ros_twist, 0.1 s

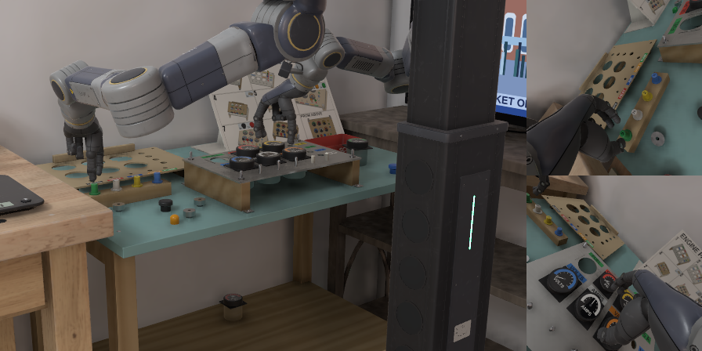R 383 -2 123, 2 1 -100, 97 24 2, 70, tips 15 4 124, 24 89 126, 6 89 126, -10 40 65, -22 40 56. L 484 403 77, 0 0 -100, -87 50 0, 26, tips 15 -26 124, 23 -67 125, 6 -67 125, -10 -40 66, -21 -39 59. Base. Camera -924 1022 500, 77 -58 -27, -60 -80 1

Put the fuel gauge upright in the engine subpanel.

right_twist: {linear: {x: 0.029, y: -0.221, z: -0.006}, angular: {x: -0.01, y: 0.03, z: 0.08}}
right_gripper: {position: 0.071}
right_thumb: {thumb_x: 0.000, thumb_y: 0.000, thumb_z: 0.000}
right_index: {index_x: 0.000, index_y: 0.000, index_z: 0.000}
right_middle: {middle_x: 0.000, middle_y: 0.000, middle_z: 0.000}
right_ring: {ring_x: 0.000, ring_y: 0.000, ring_z: 0.000}
right_little: {little_x: 0.000, little_y: 0.000, little_z: 0.000}
left_twist: {linear: {x: 0.001, y: 0.003, z: -0.001}, angular: {x: 0.00, y: 0.00, z: 0.00}}
left_gripper: {position: 0.027}
left_thumb: {thumb_x: 0.000, thumb_y: 0.000, thumb_z: 0.000}
left_index: {index_x: 0.000, index_y: 0.000, index_z: 0.000}
left_middle: {middle_x: 0.000, middle_y: 0.000, middle_z: 0.000}
left_ring: {ring_x: 0.000, ring_y: 0.000, ring_z: 0.000}
left_little: {little_x: 0.000, little_y: 0.000, little_z: 0.000}
cmd_vel: {linear: {x: 0.000, y: 0.000}, angular: {z: 0.00}}
